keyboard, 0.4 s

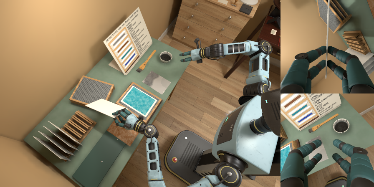R 313 802 678, -53 74 41, 80 28 52, 24, tips 18 -20 131, 19 20 131, -19 20 131, -19 -20 131. L -98 837 294, -82 26 50, -15 75 -64, 0, tips 18 6 130, 19 -7 131, -19 -8 130, -19 5 130. Base. Camera 1853, 3 89 45, 100 -4 0

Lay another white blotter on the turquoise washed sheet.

L> d78 f14 w37 i12 q2 l11
